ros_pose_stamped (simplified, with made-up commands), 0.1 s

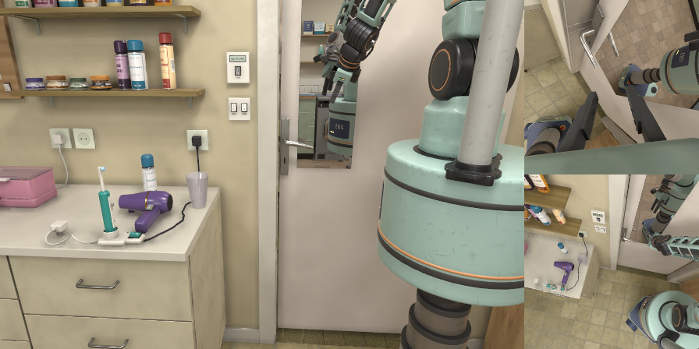R 447 -232 340, 48 -32 -82, 22 -86 46, 41. Camera -81 841 456, 58 -75 -31, -79 -61 0
pose: {position: {x: 0.4469, y: -0.2324, z: 0.3397}, orientation: {x: 0.940, y: 0.163, z: 0.219, w: 0.207}}
gripper: {position: 0.0405}

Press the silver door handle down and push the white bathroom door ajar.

pose: {position: {x: 0.4671, y: -0.2123, z: 0.3179}, orientation: {x: 0.924, y: 0.190, z: 0.217, w: 0.253}}
